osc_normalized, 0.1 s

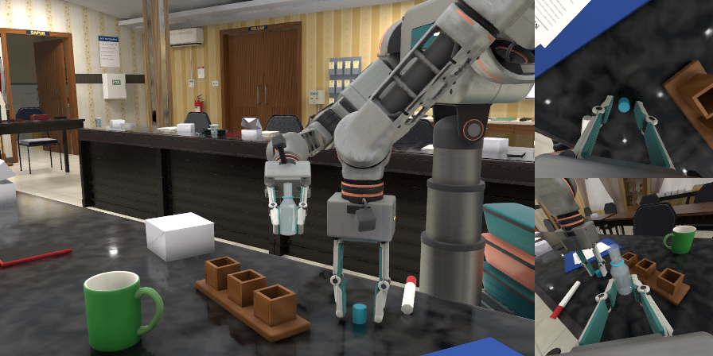R 519 315 116, 13 90 -41, 99 -14 0, 31. L 431 502 26, 0 0 -100, 91 -43 0, 46. Camera 653 1242 374, -10 -98 -18, -99 10 -1

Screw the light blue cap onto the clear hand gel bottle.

[0.000, 0.000, 0.000, 0.000, 0.000, 0.000, 0.71, 0.000, 0.000, 0.000, 0.007, 0.000, 0.000, 0.91]
